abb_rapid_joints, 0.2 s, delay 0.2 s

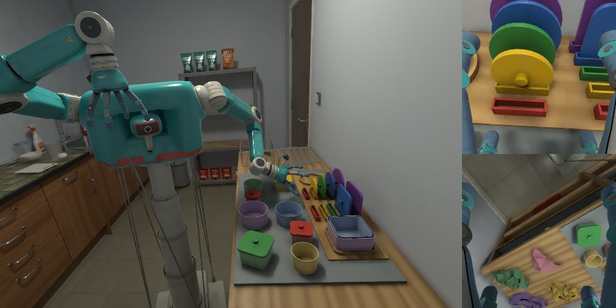R joints 102 24 -51 91 105 -112 3, 355 0 1386, 0 0 -100, 0 100 0, 126, tips 0 -73 123, 72 0 123, 0 72 123, -72 0 123. L joints -50 46 -10 114 -38 -78 -100, 65 640 965, 15 90 -41, 73 18 66, 126, tips 0 71 123, 70 0 124, 0 -70 123, -70 0 123. Torso joints 663. Base. Camera 1001 215 1485, -93 11 -34, 15 99 -9
T_ROB_R: MoveAbsJ [101.7,24.2,-51.3,91.3,104.8,-111.7,3.5], vmax, fine, tool0;
T_ROB_R: g_MoveTo 126.1;
T_ROB_R: Set_thumb [0.0,-72.6,123.2];
T_ROB_R: Set_index [72.4,0.0,123.3];
T_ROB_R: Set_middle [0.0,72.4,123.3];
T_ROB_R: Set_ring [-72.4,0.0,123.3];
T_ROB_L: MoveAbsJ [-49.6,45.7,-9.7,114.0,-37.7,-78.0,-99.9], vmax, fine, tool0;
T_ROB_L: g_MoveTo 126.1;
T_ROB_L: Set_thumb [0.0,71.0,123.2];
T_ROB_L: Set_index [69.7,0.0,123.5];
T_ROB_L: Set_middle [0.0,-69.7,123.3];
T_ROB_L: Set_ring [-70.2,0.0,123.2];
Set_torso [663.3];
Set_base [0.0,0.0,0.0];

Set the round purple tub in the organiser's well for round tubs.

T_ROB_R: Set_thumb [0.0,-72.5,123.2];
T_ROB_L: MoveAbsJ [-50.7,46.8,-6.9,125.8,-24.3,-82.1,-106.7], vmax, fine, tool0;
T_ROB_L: Set_thumb [0.0,73.5,123.2];
T_ROB_L: Set_index [71.5,0.0,123.1];
T_ROB_L: Set_middle [0.0,-72.4,123.1];
T_ROB_L: Set_ring [-72.0,0.0,122.8];
